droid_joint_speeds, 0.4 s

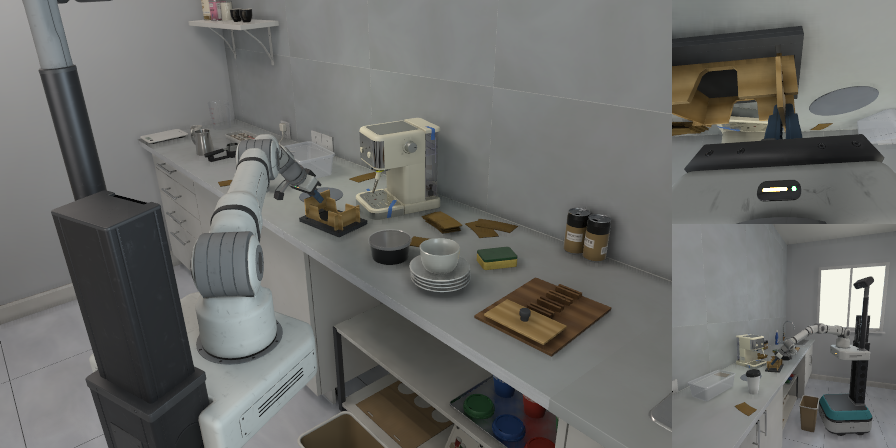R joints -32 75 39 -39 44 68, 830 374 70, 61 -13 -78, 21 98 0, 4. Torso joints 520. Base. Camera -544 -682 758, 74 53 -41, 56 -83 -6

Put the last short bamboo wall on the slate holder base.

[0.00, 0.06, -0.05, -0.01, -0.01, 0.01, 1.00, 0.000, 0.000, 0.000, 0.000]
